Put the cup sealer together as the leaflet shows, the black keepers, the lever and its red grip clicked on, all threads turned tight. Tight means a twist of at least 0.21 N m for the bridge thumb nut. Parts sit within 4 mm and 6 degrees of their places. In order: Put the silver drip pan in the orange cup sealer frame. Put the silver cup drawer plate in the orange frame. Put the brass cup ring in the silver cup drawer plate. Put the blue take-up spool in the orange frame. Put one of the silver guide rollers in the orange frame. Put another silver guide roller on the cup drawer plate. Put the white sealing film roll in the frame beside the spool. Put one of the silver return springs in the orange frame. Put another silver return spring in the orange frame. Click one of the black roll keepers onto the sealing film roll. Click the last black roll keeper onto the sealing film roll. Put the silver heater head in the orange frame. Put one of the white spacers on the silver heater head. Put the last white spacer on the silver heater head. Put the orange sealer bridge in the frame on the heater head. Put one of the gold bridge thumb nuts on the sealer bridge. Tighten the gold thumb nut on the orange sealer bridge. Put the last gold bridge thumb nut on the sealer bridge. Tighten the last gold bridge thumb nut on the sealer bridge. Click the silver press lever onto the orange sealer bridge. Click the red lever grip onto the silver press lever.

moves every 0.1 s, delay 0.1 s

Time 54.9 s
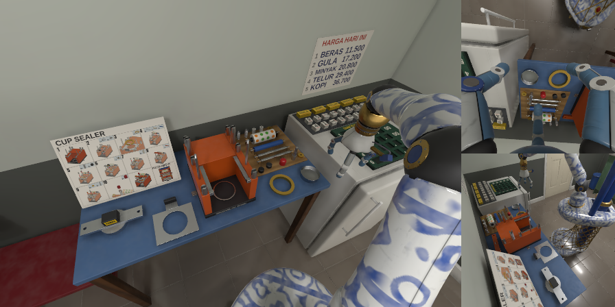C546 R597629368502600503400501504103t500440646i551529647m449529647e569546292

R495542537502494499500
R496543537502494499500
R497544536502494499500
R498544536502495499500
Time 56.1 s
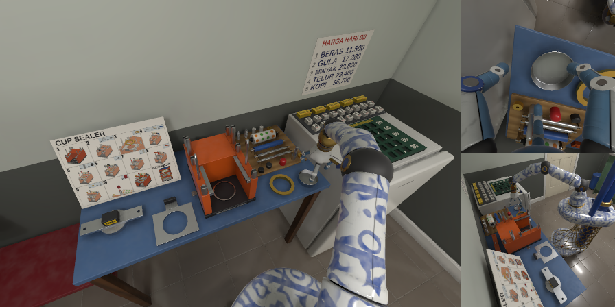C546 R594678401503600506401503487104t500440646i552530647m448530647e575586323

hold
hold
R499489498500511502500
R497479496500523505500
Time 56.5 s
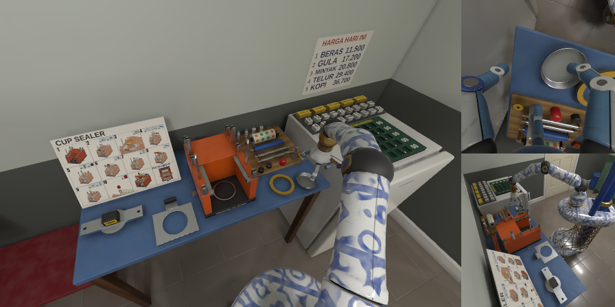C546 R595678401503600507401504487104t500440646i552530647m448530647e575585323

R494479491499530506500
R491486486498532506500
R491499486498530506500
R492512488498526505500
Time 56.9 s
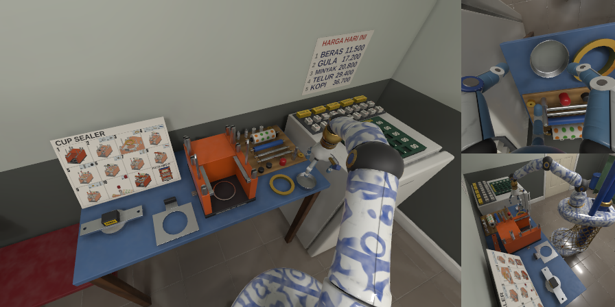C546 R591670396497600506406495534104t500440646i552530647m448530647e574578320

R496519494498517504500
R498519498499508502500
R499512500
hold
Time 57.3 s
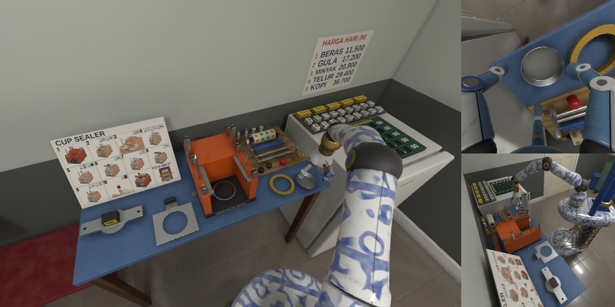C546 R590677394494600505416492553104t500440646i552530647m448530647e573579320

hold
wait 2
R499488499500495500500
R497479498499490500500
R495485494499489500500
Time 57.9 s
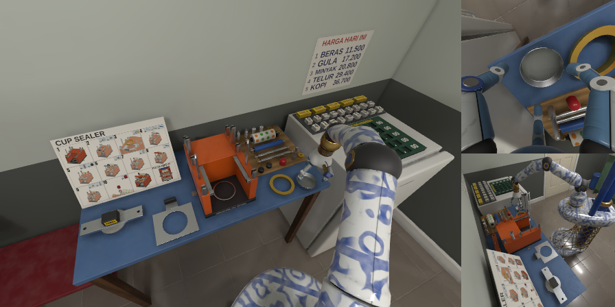C546 R589677394493600505415492553104t500440646i552530647m448530647e573578320

R495499492499490500500
R497512494500493500500
R498518498500497500500
R499513500500499500500
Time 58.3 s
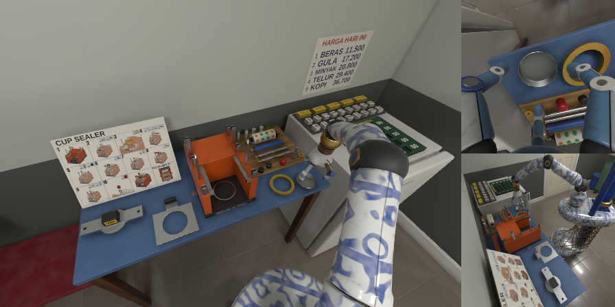C546 R587673392493600503408492539104t500440646i552530647m448530647e574576319

hold
R500500500
hold
hold
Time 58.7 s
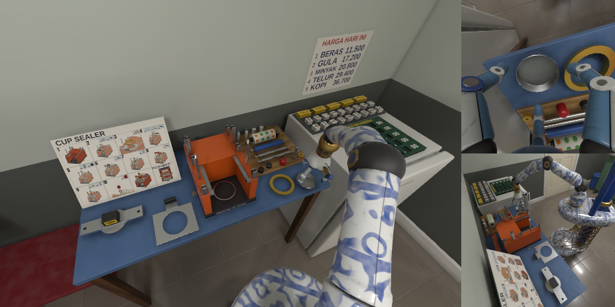C546 R587678391493600503408492537104t500440646i552530647m448530647e574577320

hold
R500510500t500507500i498499500m502499500
R499519501t500509500i496498500m504498500
R499521501t500506500
R499518500t500501500i496498500m504498500
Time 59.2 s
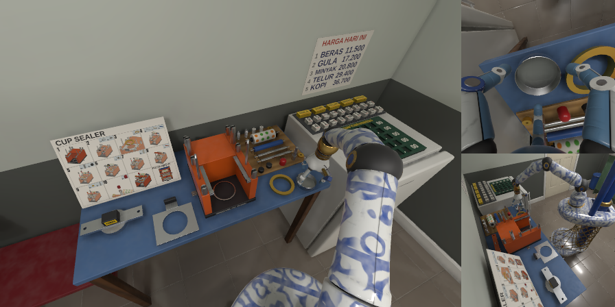C546 R587681392493600503408492538100t500444646i551529647m449529647e574580321

R499510500i496498500m504498500
Ri496497500m504498500
Rt500502500i496497500m504497500
Rt500503500i496497500m504497500
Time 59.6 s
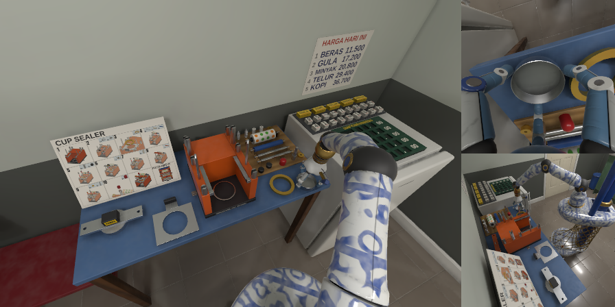C546 R587687392493600503408492538090t500447647i546526647m454527647e574583322

Rt500505500i496498500m504497500
Rt500501500i499500500m501500500
Rt500505499i493496499m507496499
Rt500511499i486492498m514492498
R500497500t500514499i481489497m519489497
R500485500
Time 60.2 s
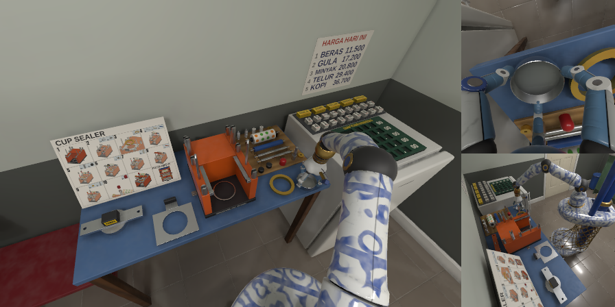C546 R586687392493600503408492538084t500449646i543525647m457525646e574583322

R499471497
R495463488t500514498i483490497
R489459478e489460481
R483461470
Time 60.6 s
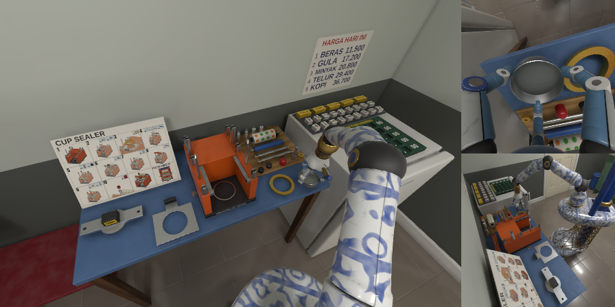C546 R586677390493600503408492538082t500450647i542524647m458524647e573574318

R477464466
R473467464499501500500
R469468465499503501500
R465469468499504501500
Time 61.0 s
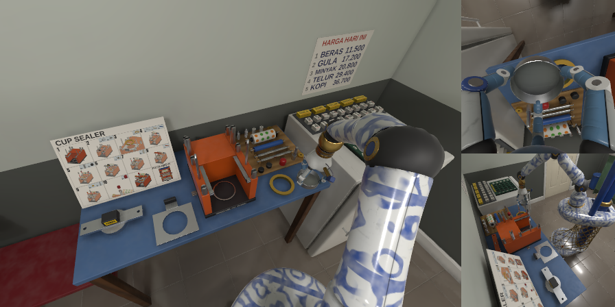C546 R576661376494600504408492538082t500450647i542524646m458524647e566555305

R463470470499505500500
R460471474498505500500
R457472478498505501500
R454474483499505501500
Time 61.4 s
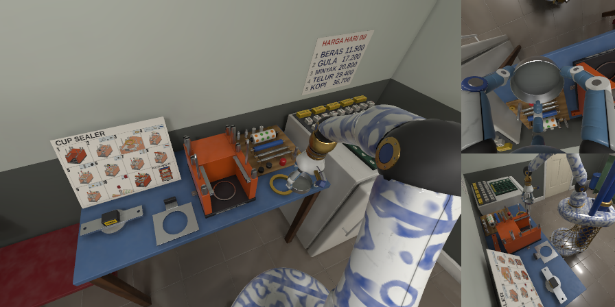C546 R561648363494600504411493545082t500450647i542524646m458524647e557542291

R452475486499506500500
R450477492499506500500
R448480498499506501500
R447483504500506501500
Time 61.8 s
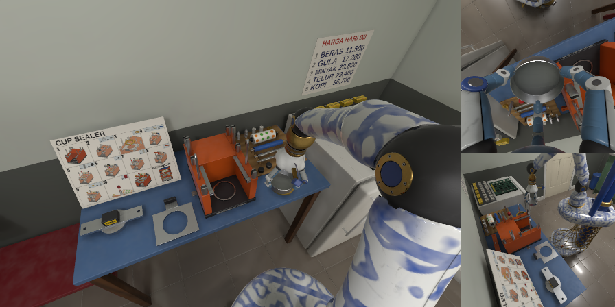C546 R540637356494600505415493552082t500450647i542524646m458524647e548537281

R447487509500506501500
R447493515500505501500
R449499520500505501500
R454510523500505501500
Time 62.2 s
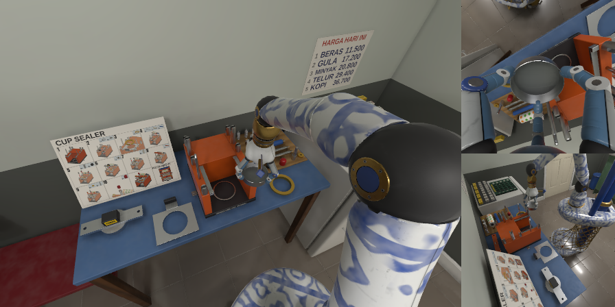C546 R517631360494600505420492560082t500450647i542524646m458524647e542538285

R460521524500505500500
R472533519501504500500
R484543512501503501500
R495547506
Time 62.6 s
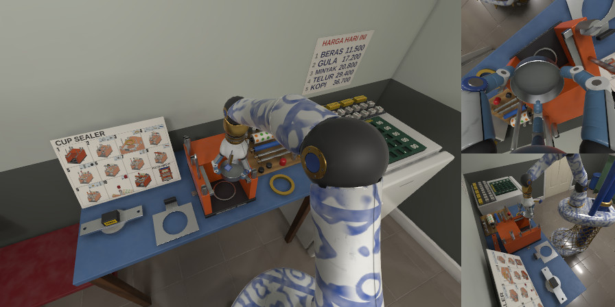C546 R499640369495600505425493566082t500450647i542524646m458524647e534546297

R502547503
R503545502
R501543503
R495541506
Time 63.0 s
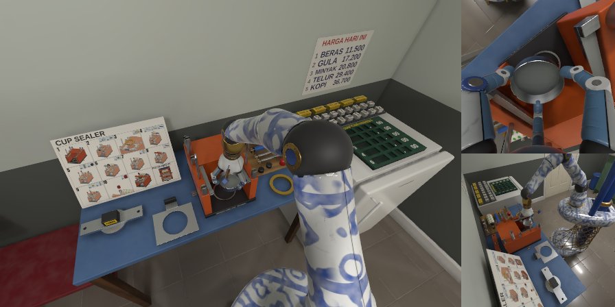C546 R498658371494600505426493567082t500450647i542524646m458524647e532554306

R490537510
R488527511
R488518510
R493509506
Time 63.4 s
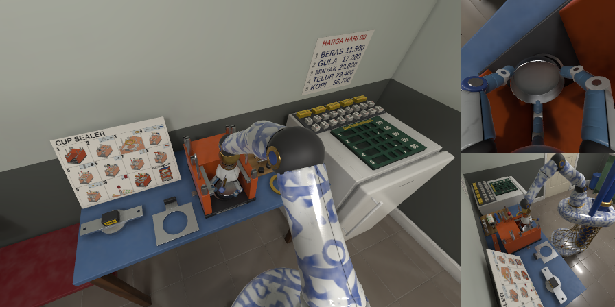C546 R494676375494600505426492567082t500450647i542524646m458524647e528564314

hold
hold
hold
hold
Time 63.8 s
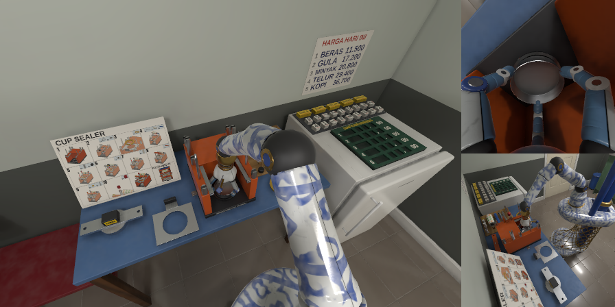C546 R492678377494600505426492567082t500450647i542524646m458524647e526566316

hold
hold
R500501501499500499500
R499503503
R499507503499500499500
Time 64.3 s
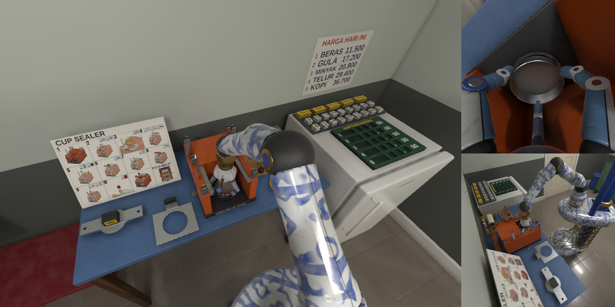C546 R492679377495600505426493567082t500450647i542524646m458524647e526567316

R500510500i484489497m517490497
R500506500
R500502500
hold
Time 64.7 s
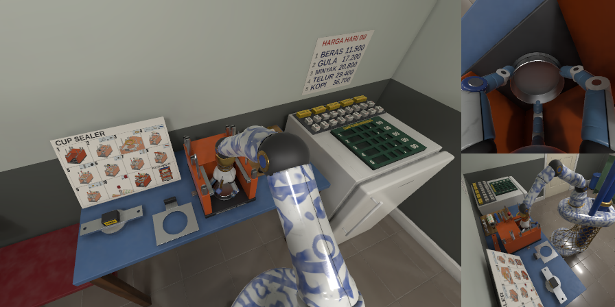C546 R492682377496600504426494567082t500450647i542524646m458524646e525569318

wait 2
R501500500t500507499i491494499m509495499
Rt500501500i500500501m500500501
Rt500499500i501501500m499500500
R500497499t500499500i501501500m499501500
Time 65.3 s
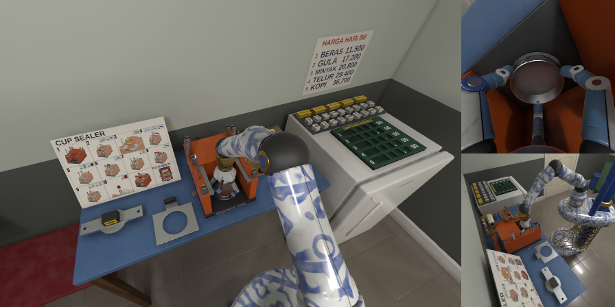C546 R492682377495600504426494567084t500449646i543524647m458524647e525570318

R505487496t500498500i501501500m498501500
R510476492t500497500i502501500m498501500
R513471489t500495500i506503500m494503500
R513471488i505503500
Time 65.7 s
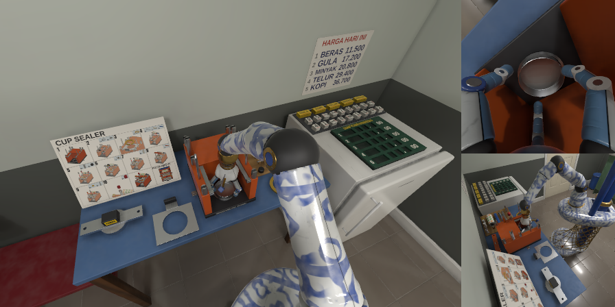C546 R495675375495600504426494567090t500446647i545526647m455526647e527565315

R509468491
R504465496
R500464498
R499466499
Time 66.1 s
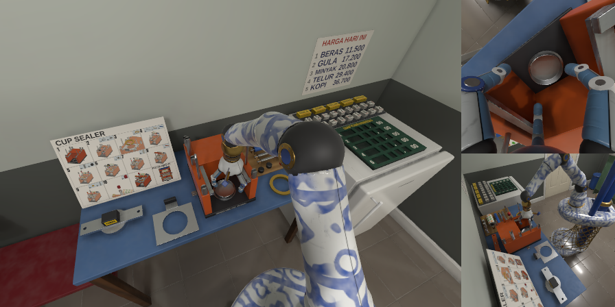C546 R498661372495600504426494567098t500443646i549528647m451528647e531555308

R499471499
R499480499
R499489500
hold
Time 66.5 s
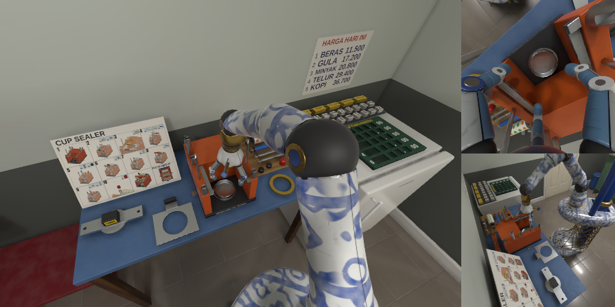C546 R497649372495600504426494567098t500443646i550528647m451528647e532551303

hold
hold
R500482500500493500500t500507500i496498500m504498500
R499462500500485499500t500513500i491495500m509495500
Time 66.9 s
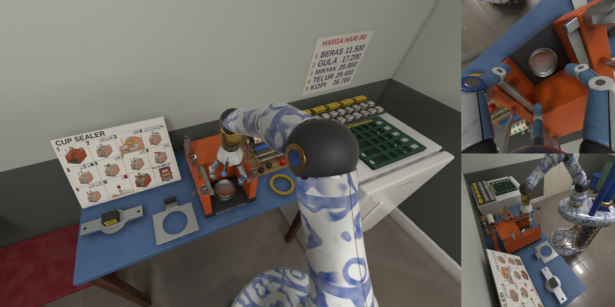C546 R497648371496600504425494566098t500443647i549528647m451528647e532551303

R497450501501479499500t500512500i490495500m510494500
R492447502501474499500t500510500i490494500m510494500
R484448503500471498500t500511500i490494500m510494500
R476451504500469498500t500510500i490494500m510494500
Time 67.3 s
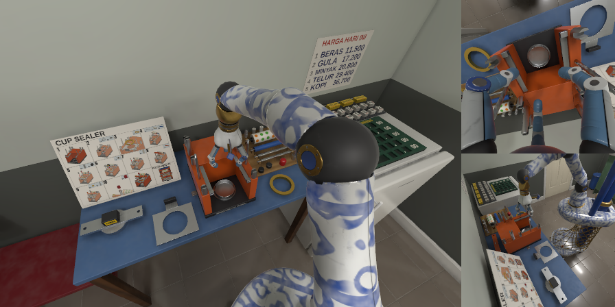C546 R495626372496600504407495536071t500458647i538522647m462522647e534547299

R464461505501466499500t500504499i494497499m506497499
R454473504501464499500t500501500i498499500m502499500
R447489501501463498500t500502500i497498499m503499499
R444502498501463498500t500508499i491495498m509495498
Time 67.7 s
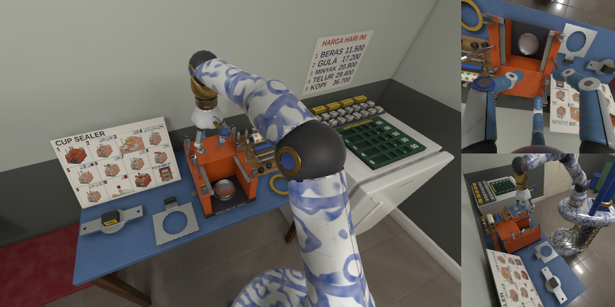C546 R481612373496600503400497493056t500464646i531518647m469518646e528552304

R445513494501462499500t500501500i498499500m502499500
R448522492500461499500i501501501m499501501
R453530491501461499500
R457537490501462499500
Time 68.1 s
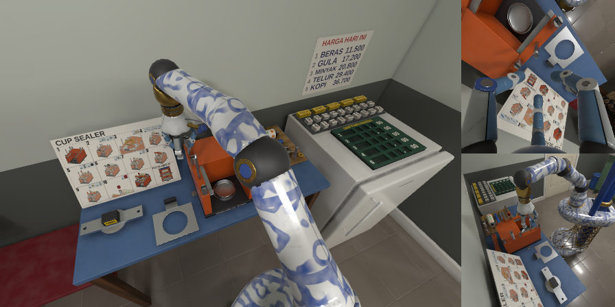C546 R456618371498600501425499434050t500467646i528516647m472516646e513565310

R464541489501462499500m499500500
R469546490500463500500
R476550491500465500500
R482552492501466500500
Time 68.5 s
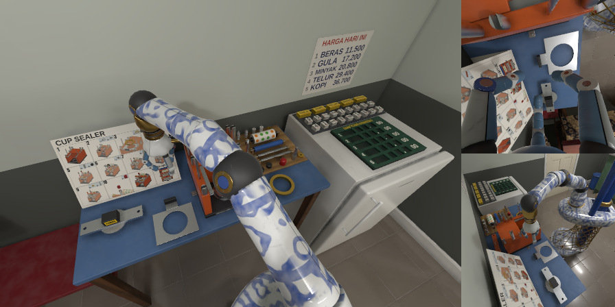C546 R441637366499600501473500404052t500466646i529517647m471517647e504576312

R487554493501468500500
R491555495500471500500
R495555498500474500500
R498552499500477500500
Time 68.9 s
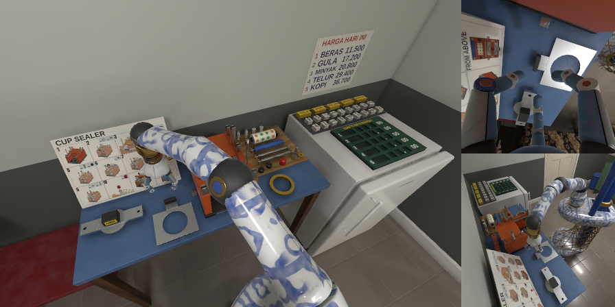C546 R436661364500600500519500402052t500466646i529517647m471517647e500585314

R500542499500485501500
R501531500501493501500
R501516500
R500504500
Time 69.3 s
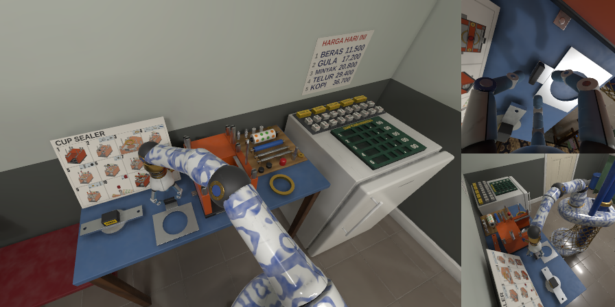C546 R436678364500600500538500408052t500466646i529517647m471517647e500593317

R500499500500500500500
hold
hold
R499510500t500502500i497498500m503499500
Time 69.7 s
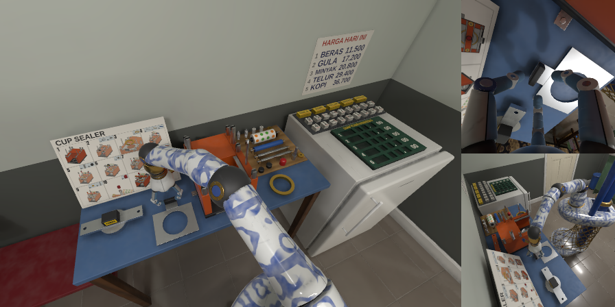C546 R435678364500600500538500408052t500466646i529517647m471517647e500594317

R498520500499500500500t500508500i492495500m508496500
R499522500t500511500i489494500m511494500
R500517499t500511500i489493500m511494500
R501509500t500511500i489493499m511493499
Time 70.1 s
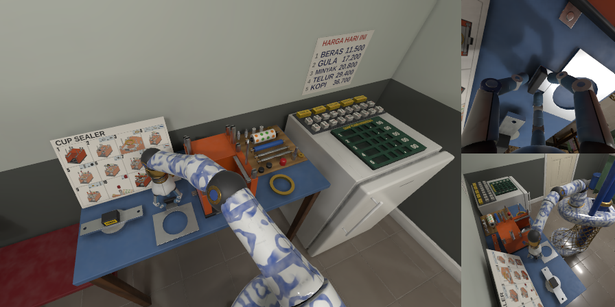C546 R435685363500600499538499408033t500475646i521512647m479513647e498599318

Rt500511500i495497499m509494499
Rt500505500i495497499m505497500
Rt500504498i493495497m505496497
R500500500t500513492i482488489m516489489
